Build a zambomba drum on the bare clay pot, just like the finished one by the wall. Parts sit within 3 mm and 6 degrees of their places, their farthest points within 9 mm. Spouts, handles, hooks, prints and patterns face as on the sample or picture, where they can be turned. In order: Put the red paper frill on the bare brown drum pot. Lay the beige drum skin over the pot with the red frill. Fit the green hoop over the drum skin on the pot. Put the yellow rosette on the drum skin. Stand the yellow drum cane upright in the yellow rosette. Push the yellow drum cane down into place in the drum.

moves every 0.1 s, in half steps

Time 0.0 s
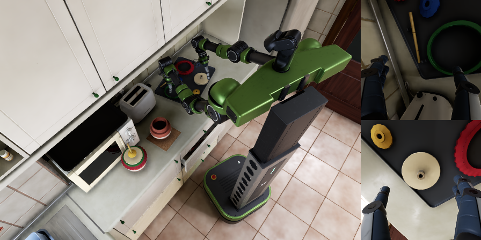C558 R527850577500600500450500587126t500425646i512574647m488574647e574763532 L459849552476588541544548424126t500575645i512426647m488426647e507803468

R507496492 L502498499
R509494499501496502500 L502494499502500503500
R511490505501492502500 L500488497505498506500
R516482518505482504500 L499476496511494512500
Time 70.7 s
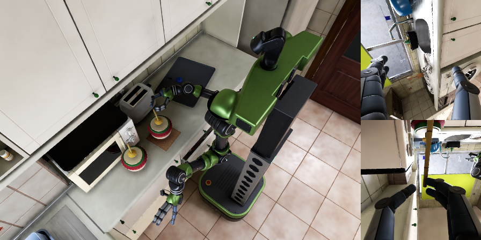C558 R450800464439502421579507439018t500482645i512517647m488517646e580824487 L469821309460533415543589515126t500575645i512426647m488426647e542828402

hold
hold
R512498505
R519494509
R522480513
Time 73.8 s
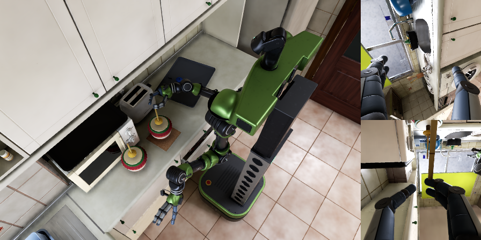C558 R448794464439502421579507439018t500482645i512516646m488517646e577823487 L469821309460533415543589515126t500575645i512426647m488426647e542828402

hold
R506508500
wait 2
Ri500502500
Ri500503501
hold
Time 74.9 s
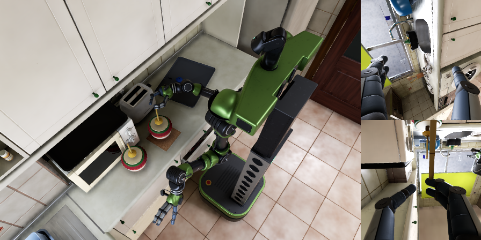C558 R449794464439502421579507439018t500482645i512517647m488517646e578823487 L469821309460533415543589515126t500575645i512426647m488426647e542828402

R505526496
R504528499
R504524499
R502522501
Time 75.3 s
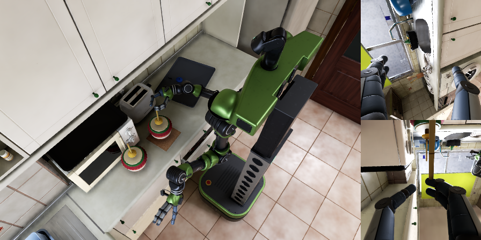C558 R450797463439502421579507439018t500482645i512517647m488517646e579824487 L469821309460533415543589515126t500575645i512426647m488426647e542828402

R502518499
R502516499i500501500
R504516499
hold
Ri500501501
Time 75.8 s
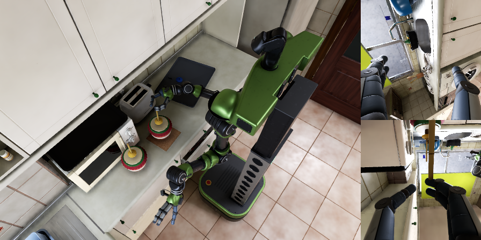C558 R450798463439501421579507439018t500482645i512516647m488517646e580824487 L469821309460533415543589515126t500575645i512426647m488426647e542828402

hold
R502516499i500502501
R502514499
R502504499
R502492501
R503478503
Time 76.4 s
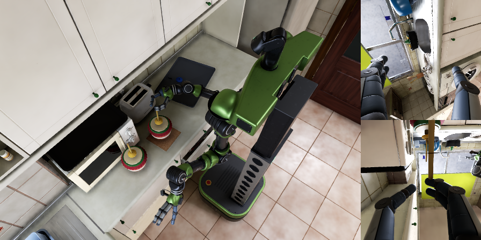C558 R450797463439502421579507439018t500482645i512517647m488517646e580824487 L469821309460533415543589515126t500575645i512426647m488426647e542828402

R509468510
R523470525
R537484537502500499500t500495500i500504499m500505500
R540494539507500496500t500487500i500512499m500513500
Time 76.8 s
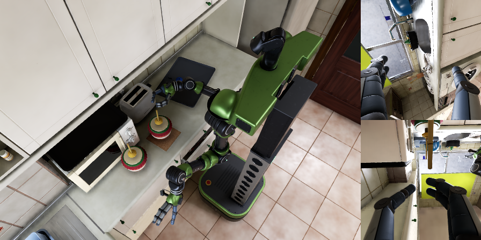C558 R453793468438503421579507439024t500479645i512520647m488520646e580824488 L469821309460533415543589515126t500575645i512426647m488426647e542828402

R534500532512500491500t500485500i500514499m500515500
R527504524519500485500i500511500
R524506518521500480500
R523506516525502477500
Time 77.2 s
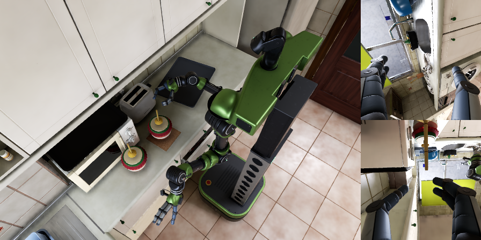C558 R457794472439515422579506440049t500466645i512532646m488532646e582824489 L469821309460533415543589515126t500575645i512426647m488426647e542828402

R523506516527502476500
R524506518527502476500
R524504518526502474500
R524504518526502474500
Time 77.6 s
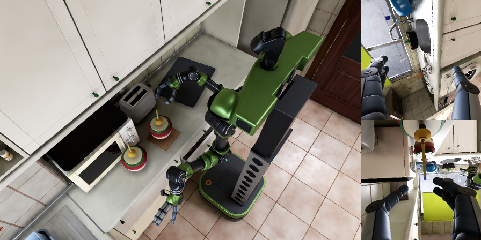C558 R461796475443539428579504439050t500466645i512533646m488533646e579823490 L469821309460533415543589515126t500575645i512426647m488426647e542828402

R523506516526502474500
R525506514527500476500
R525506514527500476500
R523506515527500476500
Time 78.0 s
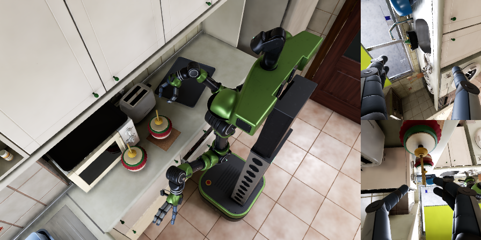C558 R465798478448556435579502439050t500466645i512533646m488533646e574821490 L469821309460533415543589515126t500575645i512426647m488426647e542828402

R521504515525502477500
R517504510518502483500
R514502506513500488500
R509502504508500492500
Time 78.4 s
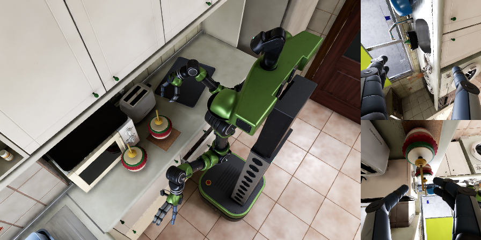C558 R468799480456569443579500439050t500466645i512533646m488533646e569820490 L469821309460533415543589515126t500575645i512426647m488426647e542828402

hold
hold
hold
hold
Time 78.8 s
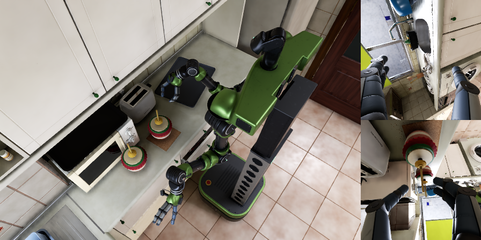C558 R468800480457571444579500438050t500466645i512533646m488533646e568819490 L469821309460533415543589515126t500575645i512426647m488426647e542828402

hold
hold
hold
hold
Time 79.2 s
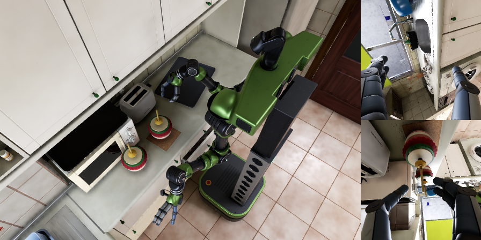C558 R468800480457571444579500438050t500466645i512533646m488533646e568819490 L469821309460533415543589515126t500575645i512426647m488426647e542828402

done
